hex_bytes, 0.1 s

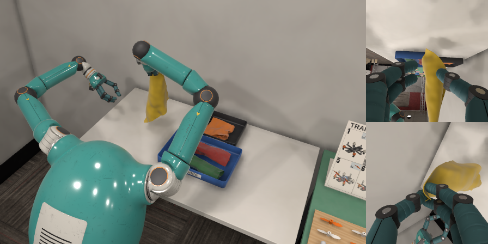R -90 804 1333, 14 73 67, 13 66 -74, 0, tips 0 -7 146, 12 5 148, -12 0 146. L -284 1015 1409, 76 55 -35, 42 -1 91, 28, tips 0 23 146, 12 -22 147, -12 -22 147. Base. Camera 1163, 3 64 77, 100 -5 0

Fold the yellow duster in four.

8007FC80683480B7AFFFF8008008008008008008008008007E78068197FF7A6805C7C800800800800800800800800800800800800
